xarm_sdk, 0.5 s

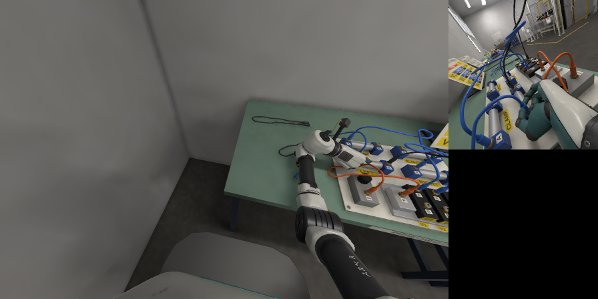R 590 -444 69, 60 -65 -47, -73 -68 0, 1, tips 19 36 105, 19 59 108, 7 44 67, -10 42 59, -22 40 53. Base. Head 12 48. Camera 89 13 575, 62 14 -77, 21 -98 -1
arm.set_servo_cartesian([590.2, -444.0, 68.7, -179.9, -62.1, -47.0])
arm.set_gripper_position(12)
arm.move_thumb(18.8, 35.6, 105.0)
arm.move_index(18.6, 59.5, 108.5)
arm.move_middle(6.7, 44.4, 66.9)
arm.move_ring(-10.2, 41.7, 59.2)
arm.move_little(-21.9, 40.2, 53.3)
base.move(0.0, 0.0, 0.0)
head.move(12.2, 47.8)

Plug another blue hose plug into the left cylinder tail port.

arm.set_servo_cartesian([578.8, -432.1, 77.9, -179.9, -62.1, -47.1])
arm.set_gripper_position(110)
arm.move_thumb(17.2, 27.0, 106.5)
arm.move_index(17.2, 65.8, 107.6)
arm.move_middle(5.7, 43.4, 73.9)
arm.move_ring(-9.7, 39.7, 66.5)
arm.move_little(-21.4, 39.7, 58.3)
base.move(0.0, -0.1, 0.0)
head.move(12.0, 47.7)
